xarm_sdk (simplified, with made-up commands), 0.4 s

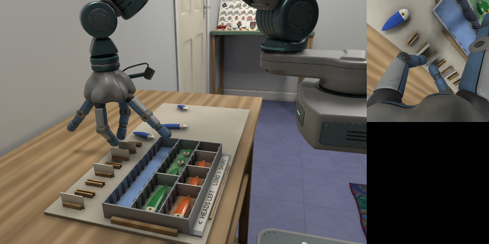R 578 227 63, -3 0 -100, 2 100 0, 11, tips 0 -15 157, 124 0 138, 0 15 157, -124 0 138. Base. Camera 235 796 370, 28 -88 -39, -96 -29 -4
arm.set_servo_cartesian([577.6, 227.3, 63.3, 179.9, -2.0, 179.0])
arm.set_gripper_position(60)
arm.move_thumb(0.0, -15.1, 157.1)
arm.move_index(123.9, 0.0, 138.2)
arm.move_middle(0.0, 15.4, 157.4)
arm.move_ring(-123.9, 0.0, 138.3)
base.move(0.0, 0.0, 0.0)

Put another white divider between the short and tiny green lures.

arm.set_servo_cartesian([571.3, 238.3, 47.3, 180.0, -1.8, 178.9])
arm.set_gripper_position(61)
arm.move_thumb(0.0, -14.8, 157.2)
arm.move_index(124.1, 0.0, 138.0)
arm.move_middle(0.0, 14.8, 157.5)
arm.move_ring(-124.0, 0.0, 138.1)
base.move(0.1, 0.0, 0.0)
